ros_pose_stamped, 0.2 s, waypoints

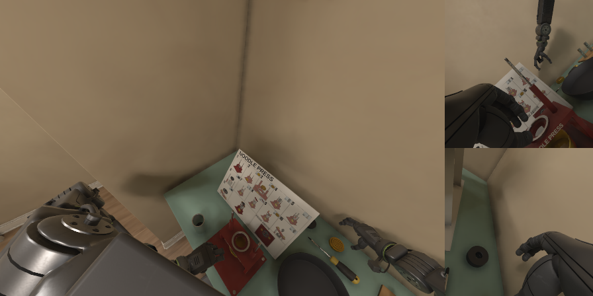R 490 -343 151, 15 9 -99, 90 41 17, 68, tips 13 -1 104, 20 80 106, 5 80 105, -8 34 56, -18 33 50. L 209 87 179, 41 -33 -85, -66 54 -53, 12, tips 13 -27 104, 20 -52 105, 5 -52 106, -8 -34 55, -18 -33 50. Base. Camera 126 33 801, 65 30 -70, 41 -91 0
right_pose: {position: {x: 0.4897, y: -0.3431, z: 0.1511}, orientation: {x: 0.538, y: 0.839, z: 0.076, w: 0.039}}
right_gripper: {position: 0.0682}
right_thumb: {thumb_x: 0.0126, thumb_y: -0.0010, thumb_z: 0.1045}
right_index: {index_x: 0.0198, index_y: 0.0797, index_z: 0.1056}
right_middle: {middle_x: 0.0052, middle_y: 0.0798, middle_z: 0.1053}
right_ring: {ring_x: -0.0084, ring_y: 0.0340, ring_z: 0.0557}
right_little: {little_x: -0.0181, little_y: 0.0332, little_z: 0.0504}
left_pose: {position: {x: 0.2088, y: 0.0866, z: 0.1791}, orientation: {x: -0.410, y: 0.870, z: -0.247, w: 0.118}}
left_gripper: {position: 0.0122}
left_thumb: {thumb_x: 0.0132, thumb_y: -0.0271, thumb_z: 0.1042}
left_index: {index_x: 0.0196, index_y: -0.0516, index_z: 0.1050}
left_middle: {middle_x: 0.0051, middle_y: -0.0524, middle_z: 0.1057}
left_ring: {ring_x: -0.0085, ring_y: -0.0341, ring_z: 0.0553}
left_little: {little_x: -0.0177, little_y: -0.0332, little_z: 0.0503}
base: {forward: 0.0000, left: 0.0000, turn_left: 0.000}

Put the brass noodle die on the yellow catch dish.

right_pose: {position: {x: 0.5004, y: -0.3670, z: 0.0930}, orientation: {x: 0.547, y: 0.837, z: 0.016, w: 0.011}}
right_gripper: {position: 0.0685}
right_thumb: {thumb_x: 0.0127, thumb_y: -0.0012, thumb_z: 0.1044}
right_index: {index_x: 0.0198, index_y: 0.0799, index_z: 0.1056}
right_middle: {middle_x: 0.0051, middle_y: 0.0800, middle_z: 0.1053}
right_ring: {ring_x: -0.0085, ring_y: 0.0343, ring_z: 0.0556}
right_little: {little_x: -0.0177, little_y: 0.0335, little_z: 0.0501}
left_pose: {position: {x: 0.2088, y: 0.0868, z: 0.1790}, orientation: {x: -0.410, y: 0.870, z: -0.248, w: 0.118}}
left_gripper: {position: 0.0119}
left_thumb: {thumb_x: 0.0131, thumb_y: -0.0271, thumb_z: 0.1041}
left_index: {index_x: 0.0196, index_y: -0.0514, index_z: 0.1050}
left_middle: {middle_x: 0.0050, middle_y: -0.0518, middle_z: 0.1048}
left_little: {little_x: -0.0174, little_y: -0.0332, little_z: 0.0505}
base: {forward: 0.0000, left: -0.0003, turn_left: 0.000}
